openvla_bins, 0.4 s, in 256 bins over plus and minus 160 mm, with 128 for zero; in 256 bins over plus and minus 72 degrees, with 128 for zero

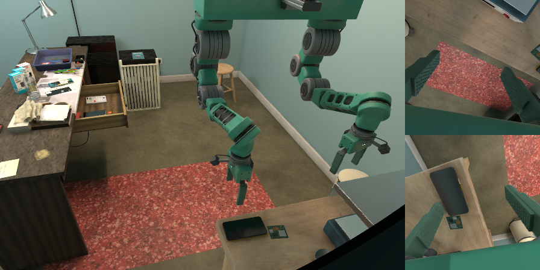R 113 190 932, -4 81 59, -22 -58 78, 104. L 510 108 952, -5 80 60, -89 24 -39, 104. Base. Camera 1058, 5 -80 -60

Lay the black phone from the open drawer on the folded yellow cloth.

123 118 131 128 128 128 254 128 128 128 128 128 128 255 128 128 128
